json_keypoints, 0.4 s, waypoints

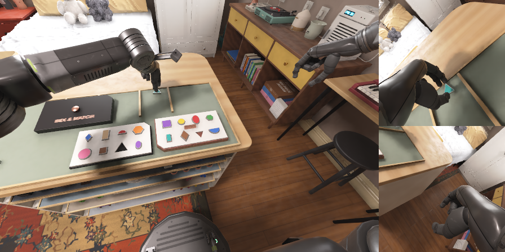R 474 -497 145, -1 0 -100, 90 43 -1, 24, tips 15 20 124, 15 74 126, 6 43 74, -10 40 66, -22 39 60. L 649 -5 46, 0 0 -100, -99 14 0, 20, tips 15 -29 124, 24 -64 125, 6 -65 125, -10 -40 65, -21 -39 59. Base. Camera 153 -21 417, 58 -16 -80, -22 -98 3
{"right": {"points": [475.1, -497.4, 264.9, 454.5, -506.9, 145.1, 494.1, -488.1, 144.8], "thumb": [15.3, 19.7, 124.3], "index": [15.4, 74.1, 125.7], "middle": [6.5, 43.0, 73.7], "ring": [-10.0, 39.8, 65.6], "little": [-21.6, 39.3, 59.6]}, "left": {"points": [648.5, -4.7, 165.9, 628.9, -1.9, 45.9, 668.9, -7.4, 46.0], "thumb": [15.1, -29.2, 123.8], "index": [23.6, -64.4, 125.2], "middle": [6.1, -64.7, 124.8], "ring": [-10.0, -40.2, 65.2], "little": [-21.3, -39.0, 59.1]}, "base": [0.0, 0.0, 0.000]}

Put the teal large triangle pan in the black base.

{"right": {"points": [475.3, -497.4, 264.8, 454.5, -506.8, 145.0, 494.5, -487.8, 144.7], "thumb": [15.4, 20.3, 124.3], "index": [15.4, 73.8, 125.7], "middle": [6.5, 43.2, 73.5], "ring": [-9.9, 39.6, 65.4], "little": [-21.3, 38.7, 58.8]}, "left": {"points": [650.1, -3.3, 144.4, 627.7, 0.1, 24.6, 671.1, -6.0, 24.3], "thumb": [15.1, -27.3, 124.3], "index": [23.6, -65.7, 125.3], "middle": [6.1, -65.7, 125.3], "ring": [-10.0, -40.2, 66.4], "little": [-21.5, -39.0, 59.6]}}
